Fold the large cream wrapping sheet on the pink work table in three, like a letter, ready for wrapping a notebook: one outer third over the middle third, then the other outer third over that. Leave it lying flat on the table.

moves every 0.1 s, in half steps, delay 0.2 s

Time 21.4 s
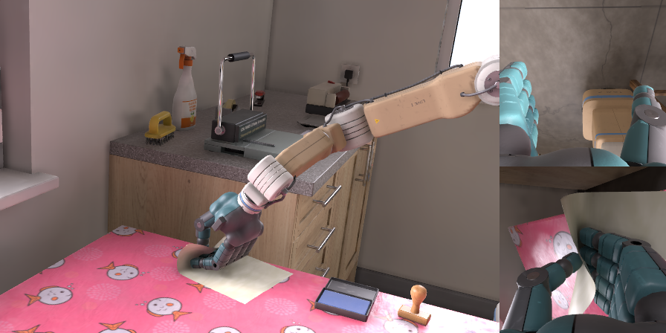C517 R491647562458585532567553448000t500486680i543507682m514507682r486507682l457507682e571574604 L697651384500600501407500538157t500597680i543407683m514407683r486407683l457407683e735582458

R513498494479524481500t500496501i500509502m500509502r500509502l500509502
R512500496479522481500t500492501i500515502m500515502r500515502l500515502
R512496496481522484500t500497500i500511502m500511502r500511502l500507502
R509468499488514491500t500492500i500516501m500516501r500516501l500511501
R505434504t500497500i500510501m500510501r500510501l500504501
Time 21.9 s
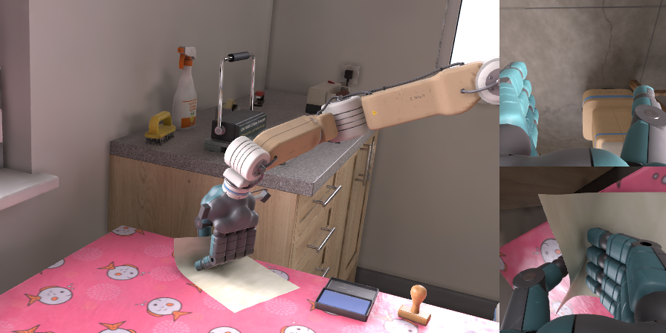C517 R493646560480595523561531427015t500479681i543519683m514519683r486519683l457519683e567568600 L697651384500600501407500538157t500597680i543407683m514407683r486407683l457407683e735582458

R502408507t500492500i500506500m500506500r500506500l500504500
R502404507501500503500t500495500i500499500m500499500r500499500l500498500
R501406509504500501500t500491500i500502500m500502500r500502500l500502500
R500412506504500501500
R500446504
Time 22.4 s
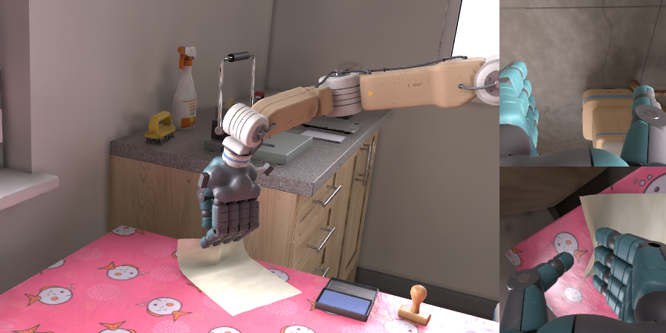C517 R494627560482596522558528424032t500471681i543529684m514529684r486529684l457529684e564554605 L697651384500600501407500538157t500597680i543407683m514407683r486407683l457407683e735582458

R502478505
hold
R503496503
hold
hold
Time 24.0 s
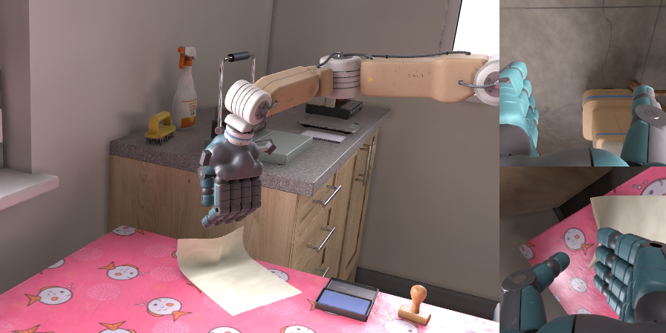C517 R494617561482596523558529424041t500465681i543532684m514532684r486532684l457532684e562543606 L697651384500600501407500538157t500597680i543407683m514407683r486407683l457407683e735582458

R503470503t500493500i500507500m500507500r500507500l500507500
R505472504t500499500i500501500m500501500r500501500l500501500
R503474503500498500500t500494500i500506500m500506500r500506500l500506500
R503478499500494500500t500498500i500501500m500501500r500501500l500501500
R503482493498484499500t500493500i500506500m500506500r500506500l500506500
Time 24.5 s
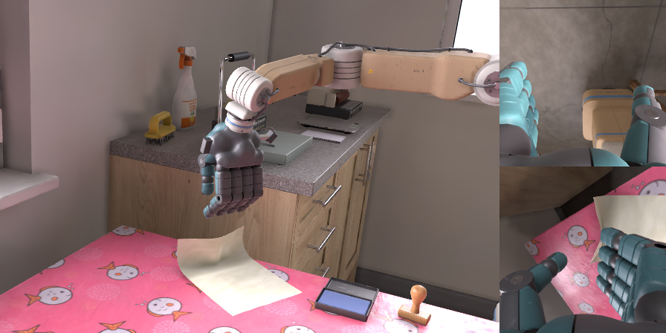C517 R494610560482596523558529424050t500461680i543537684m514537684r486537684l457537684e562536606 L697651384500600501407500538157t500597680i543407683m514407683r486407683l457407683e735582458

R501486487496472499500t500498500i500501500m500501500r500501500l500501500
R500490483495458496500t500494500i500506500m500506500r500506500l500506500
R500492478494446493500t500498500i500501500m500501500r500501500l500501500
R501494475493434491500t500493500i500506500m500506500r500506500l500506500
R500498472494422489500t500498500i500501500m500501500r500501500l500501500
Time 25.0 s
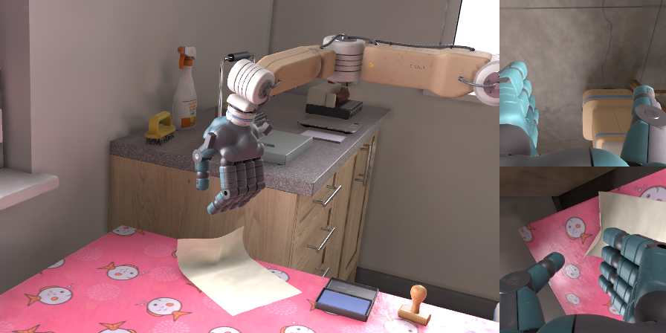C517 R493607556480597516577525442060t500456680i543542684m514542684r486542684l457542684e562531607 L697651384500600501407500538157t500597680i543407683m514407683r486407683l457407683e735582458

R500498472496416488500t500493500i500506500m500506500r500506500l500506500
R501500475499416487500t500498500i500501500m500501500r500501500l500501500
R504502478501414487500t500493500i500506500m500506500r500506500l500506500
R505502483503412486500t500499500i500501500m500501500r500501500l500501500
R507502488505414487500t500494500i500506500m500506500r500506500l500506500
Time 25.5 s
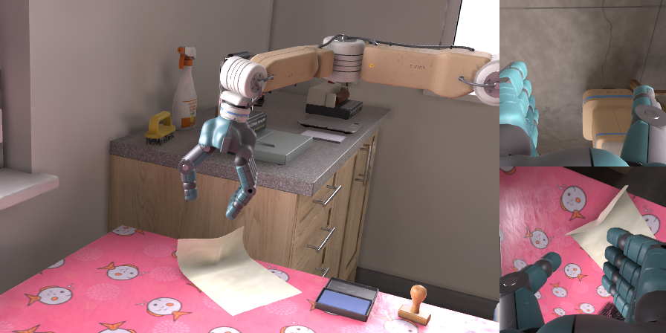C517 R492608548486599500599514502069t500451680i543546684m514546684r486546684l457546684e562534606 L697651384500600501407500538157t500597680i543407683m514407683r486407683l457407683e735582458

R511502489507414488500t500499500i500501500m500501500r500501500l500501500
R511504494510414491500t500493500i500506500m500506500r500506500l500506500
R514504497511414494500t500498500i500501500m500501500r500501500l500501500
R516504502513414494500t500493500i500506500m500506500r500506500l500506500
R517502507514416497500t500498500i500501500m500501500r500501500l500501500
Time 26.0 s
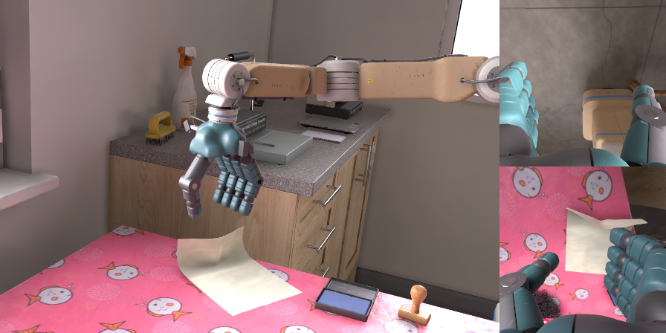C517 R493609544500600500566500575078t500447680i543551684m514551684r486551684l457551684e559546595 L697651384500600501407500538157t500597680i543407683m514407683r486407683l457407683e735582458

R520504510513416499500t500493500i500506500m500506500r500506500l500506500
R522504515515414500500t500498500i500501500m500501500r500501500l500501500
R523504518514420501500t500494500i500506500m500506500r500506500l500506500
R521504519512430503500t500499500i500501500m500501500r500501500l500501500
R518502520507442503500t500493500i500506500m500506500r500506500l500506500
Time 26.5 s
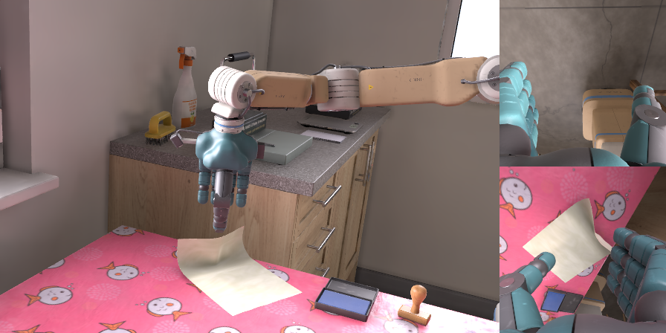C517 R497612546497599514483485597089t500441680i543556684m514556684r486556684l457556684e560549595 L697651384500600501407500538157t500597680i543407683m514407683r486407683l457407683e735582458

R516502519505454504500t500498500i500501500m500501500r500501500l500501500
R515502517505468504500t500493500i500506500m500506500r500506500l500506500
R512502513504480501500t500489500i500510500m500510500r500510500l500510500
R508500507500490500500t500484500i500515500m500515500r500515500l500515500
Rt500482500i500517500m500517500r500517500l500517500
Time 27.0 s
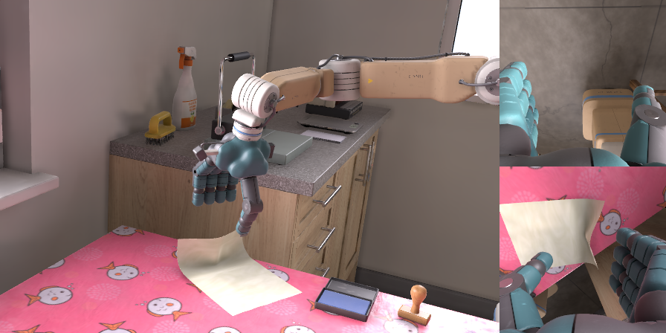C517 R501614550487598518444478580097t500437680i543560684m514560684r486560684l457560684e561544603 L697651384500600501407500538157t500597680i543407683m514407683r486407683l457407683e735582458

Rt500480500i500513500m500513500r500513500l500513500
Rt500488501i500513500m500513500r500513500l500513500
Rt500489500i500509500m500509500r500509500l500509500
Ri500507500m500507500r500507500l500507500
Rt500496499
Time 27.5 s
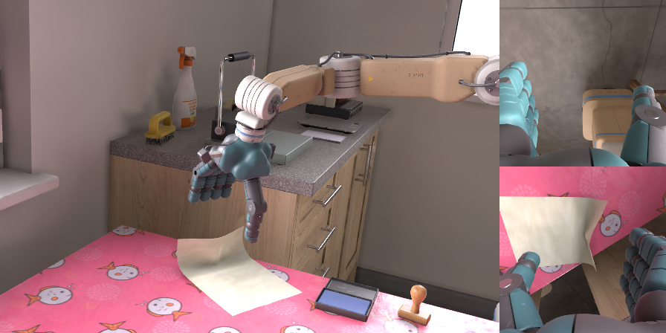C517 R501615550486598518441478577142t500415681i543582684m514582684r486582684l457582684e562543605 L697651384500600501407500538157t500597680i543407683m514407683r486407683l457407683e735582458

R505504504
R507528503502500501500
R510552502503500503500t500499500
R513564501503500503500
R513562501503500503500t500499500i500501500m500501500r500501500l500501500
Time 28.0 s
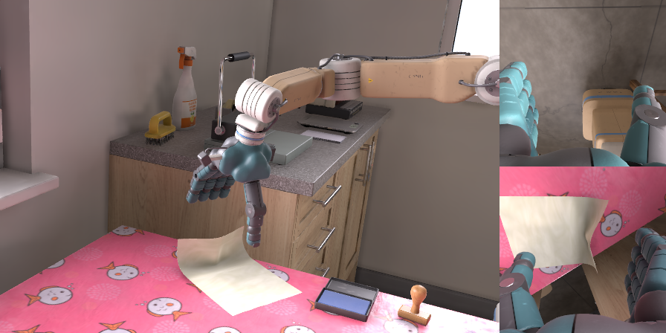C517 R502618550486597518441477577154t500409681i543589684m514589684r486589684l457589684e562546604 L697651384500600501407500538157t500597680i543407683m514407683r486407683l457407683e735582458

R513562501503500503500t500499500
R511556500503500503500
R508538501
R504520501
R503514503
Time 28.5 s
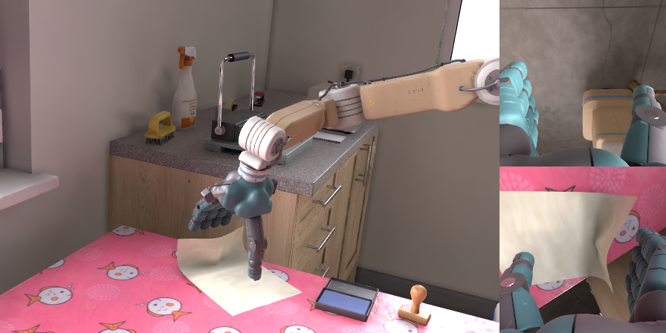C517 R504637550484596521441474577156t500407680i543590684m514590684r486590684l457590684e566564601 L697651384500600501407500538157t500597680i543407683m514407683r486407683l457407683e735582458

R504512501t500503500i500497500m500497500r500497500l500497500
R504504500501500503500t500503501i500499500m500499500r500499500l500499500
R506498496t500501500
R509496495t500504500i500496500m500496500r500496500l500496500
R508494497501500503500t500505501i500498500m500498500r500498500l500498500
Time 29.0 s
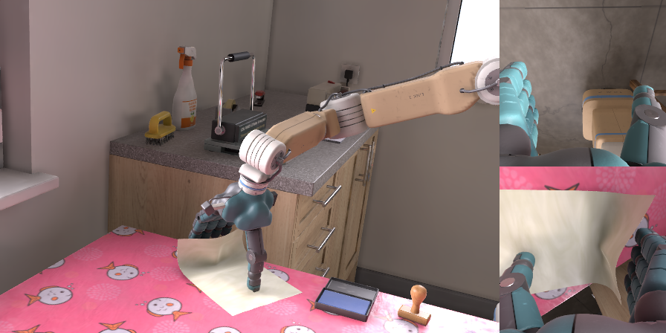C517 R504641550483596522442473576154t500409681i543588684m514588684r486588684l457588684e566566601 L697651384500600501407500538157t500597680i543407683m514407683r486407683l457407683e735582458

R505496498t500500499i500501500m500501500r500501500l500501500
R505496498502500501500t500503499i500497499m500497499r500497499l500497499
R507496498504500501500t500503500i500496500m500496500r500496500l500496500
R508496497t500504500i500492500m500492500r500492500l500492500
R508498497503500503500t500505500i500495500m500495500r500495500l500495500
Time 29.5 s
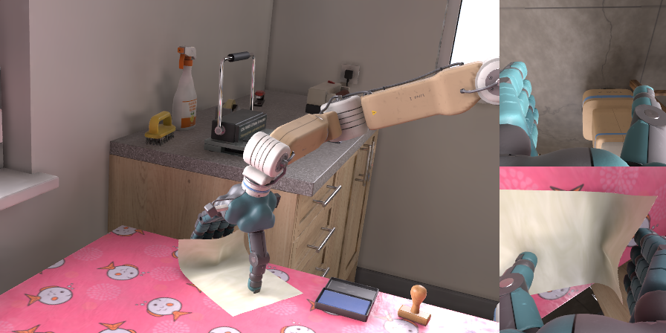C517 R505641548482596523442471576149t500412681i543587684m514587684r486587684l457587684e567568600 L697651384500600501407500538157t500597680i543407683m514407683r486407683l457407683e735582458

R508498497t500508500i500496500m500496500r500496500l500496500
R508498497t500504500i500496500m500496500r500496500l500496500
R505498498503500503500t500504500i500496500m500496500r500496500l500496500
R505498498505500504500t500504500i500496500m500496500r500496500l500496500
R508498497t500508500i500493500m500493500r500493500l500493500
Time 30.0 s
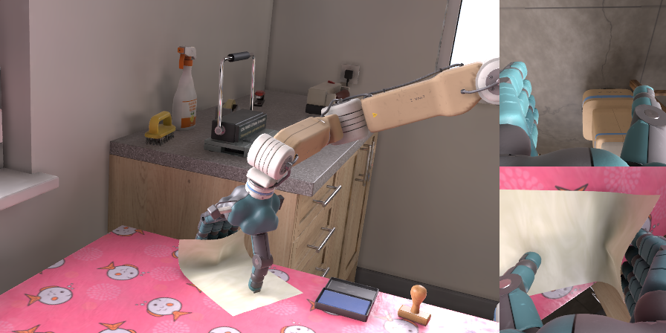C517 R507641546481595524442470576133t500419681i543578684m514578684r486578684l457578684e567569598 L697651384500600501407500538157t500597680i543407683m514407683r486407683l457407683e735582458

R508500497505500504500t500504500i500496500m500496500r500496500l500496500
R507500498t500507500i500493500m500493500r500493500l500493500
R507500498505500504500t500504500i500496500m500496500r500496500l500496500
R508500497505500504500t500507500i500496500m500496500r500496500l500496500
R507500498505500504500t500505500i500496500m500496500r500496500l500496500
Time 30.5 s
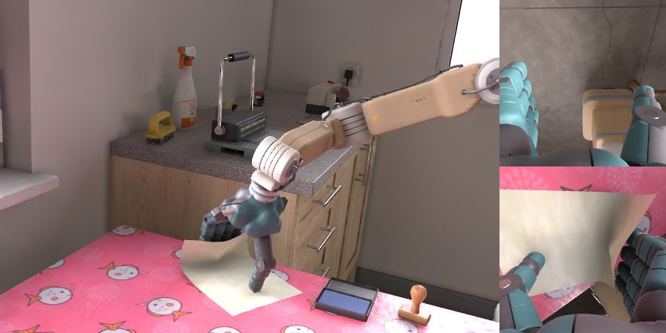C517 R508640545479594526443466575118t500426681i543570684m514570684r486570684l457570684e568572596 L697651384500600501407500538157t500597680i543407683m514407683r486407683l457407683e735582458

R505500498507500505500t500505500i500496500m500496500r500496500l500496500
R505500498t500505500i500496500m500496500r500496500l500496500
R508502497507502505500t500505500i500493500m500493500r500493500l500493500
R507502498507502505500t500505500i500496500m500496500r500496500l500496500
R507502498507500505500t500506500i500496500m500496500r500496500l500496500
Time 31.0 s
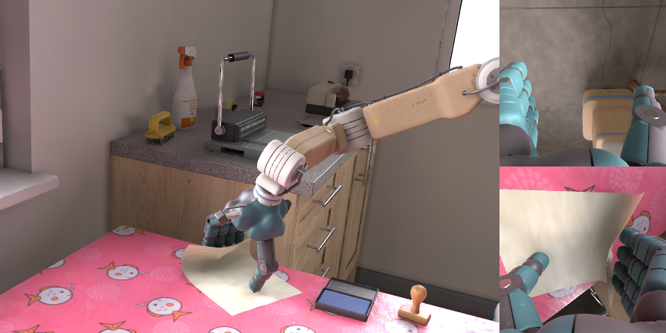C517 R509640543477593529443463574106t500433680i543564684m514564684r486564684l457564684e569575594 L697651384500600501407500538157t500597680i543407683m514407683r486407683l457407683e735582458

R505502498t500506501i500496500m500496500r500496500l500496500
R504504500t500506501i500495500m500495500r500495500l500495500
R506504502t500506501i500495500m500495500r500495500l500495500
R506504502t500505500i500495500m500495500r500495500l500495500
R506504500t500505500i500495500m500495500r500495500l500495500
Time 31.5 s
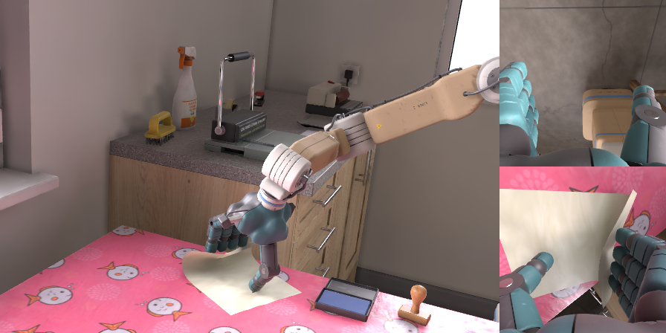C517 R510641541475592531444460573093t500440680i543558684m514558684r486558684l457558684e569577592 L697651384500600501407500538157t500597680i543407683m514407683r486407683l457407683e734582458

R506504500t500505500i500495500m500495500r500495500l500495500
R506504500503500503500t500505500i500495500m500495500r500495500l500495500
R506502500t500505500i500495500m500495500r500495500l500495500
R506502500504500501500t500505500i500495500m500495500r500495500l500495500
R504502500t500505500i500495500m500495500r500495500l500495500
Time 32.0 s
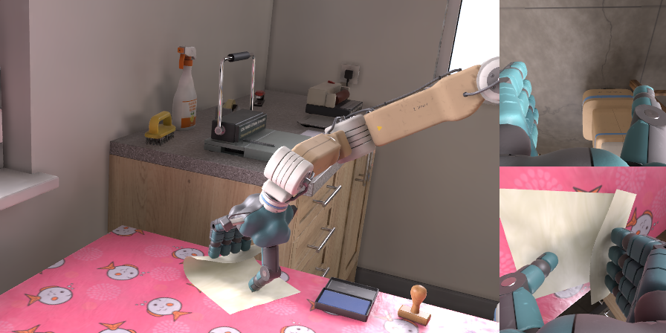C517 R511641540475591532444460573078t500447680i543551684m514551684r486551684l457551684e570578591 L697651384500600501407500538157t500597680i543407683m514407683r486407683l457407683e734582458

R504504501500500500500t500505501i500495500m500495500r500495500l500495500
R504504501496500499500t500505501i500495500m500495500r500495500l500495500
R504504501495500496500t500505501i500495500m500495500r500495500l500495500
R504504501495500496500t500505500i500495500m500495500r500495500l500495500
R503504503495500496500t500505500i500494500m500494500r500494500l500494500
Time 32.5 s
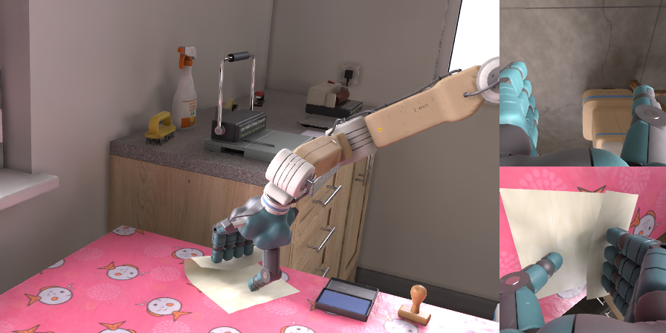C517 R512642539476592531444461573064t500455680i543544684m514544684r486544684l457544684e570579591 L697651384500600501407500538157t500597680i543407683m514407683r486407683l457407683e735582458

R502504505492500493500t500504499i500498499m500498499r500498499l500498499
R502504507482500486500t500512498i500494499m500494499r500494499l500494499
R498502510475500482500t500513497i500495499m500495499r500495499l500495499
R496500511472500478500t500507499i500497500m500497500r500497500l500497500
R497498507473500481500t500496501i500501500m500501500r500501500l500501500
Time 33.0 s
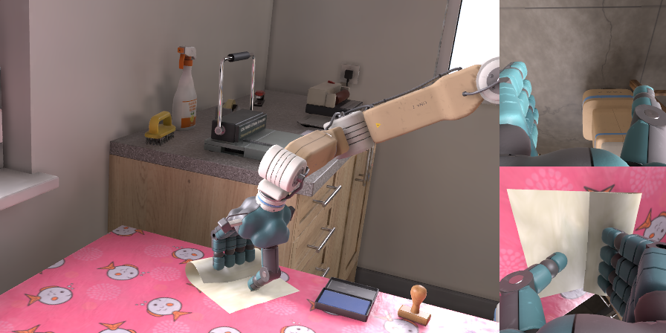C517 R512644539483596522441472576049t500463680i543538683m514538683r486538683l457538683e569575595 L697651384500600501407500538157t500597680i543407683m514407683r486407683l457407683e735582458

R499498508475500482500t500490502i500503501m500503501r500503501l500503501
R499500508477500482500
R496504509476502484500t500492501i500503500m500503500r500503500l500503500
R497504507480502486500i500502500m500502500r500502500l500502500
R500500506488500493500
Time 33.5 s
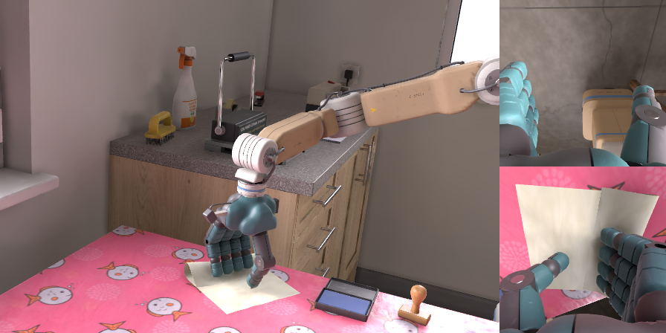C517 R511645541502600499439502579048t500463680i543537684m514537684r486537684l457537684e566565602 L697651384500600501407500538157t500597680i543407683m514407683r486407683l457407683e735582458

hold
Rt500499500i500502500m500502500r500502500l500502500
hold
R501504503496502499500i500501500m500501500r500501500l500501500
R499500504487506490500t500504499i500499500m500499500r500499500l500499500
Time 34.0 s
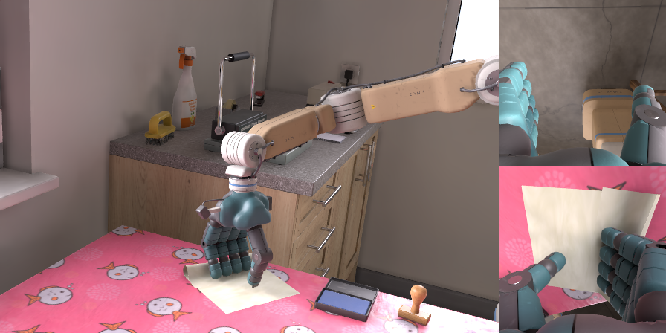C517 R510645541508599490440513579053t500459680i543537683m514537683r486537683l457537683e566564603 L697651384500600501407500538157t500597680i543407683m514407683r486407683l457407683e734581458

R497498503478510485500t500503501i500498501m500498501r500498501l500498501
R497498501474514483500t500505501i500496501m500496501r500496501l500496501
R500500500472516483500t500504501i500496501m500496501r500496501l500496501
R503500499472516485500t500505500i500496500m500496500r500496500l500496500
R503502499472518485500t500505499i500499500m500499500r500499500l500499500
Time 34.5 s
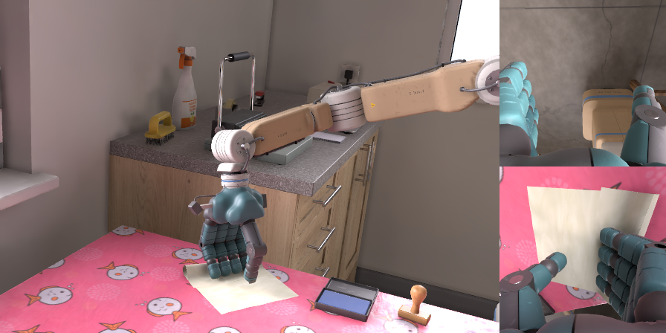C517 R509644542516595475449530580046t500462681i543534683m514534683r486534683l457534683e566562603 L697651384500600501407500538157t500597680i543407683m514407683r486407683l457407683e734581458

R502502501471518486500t500502499
R504504501471518486500t500506500i500496501m500496501r500496501l500496501
R506506502470518488500
R506506500470516488500i500497501m500497501r500497501l500497501
R506506502472514489500t500505500i500496500m500496500r500496500l500496500
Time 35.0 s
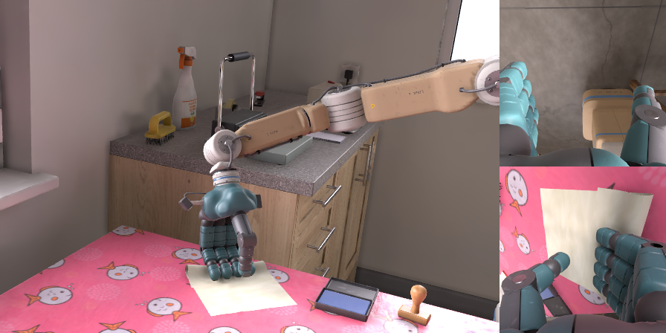C517 R508644541522585451465553577037t500466680i543529683m514529683r486529683l457529683e567563605 L697651384500600501407500538157t500597680i543407683m514407683r486407683l457407683e734581458

R507506505475512492500t500505500i500496500m500496500r500496500l500496500
R507506505484506496500t500505500i500496500m500496500r500496500l500496500
R509506506t500505500i500496501m500496501r500496501l500496501
R507504503t500505500i500497501m500497501r500497501l500497501
R507504503t500505500i500496501m500496501r500496501l500496501
